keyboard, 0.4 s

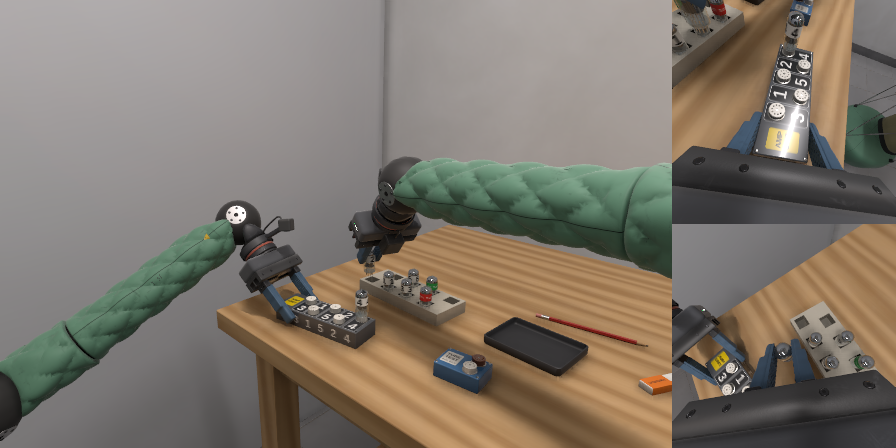R 60 310 822, -22 77 60, 93 0 36, 21. L -69 397 780, 60 66 -45, -60 0 -80, 60. Camera 417, 0 29 96, 100 1 0

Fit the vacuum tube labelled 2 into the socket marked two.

R> a20 f4 s33 q27 x20 L> x10
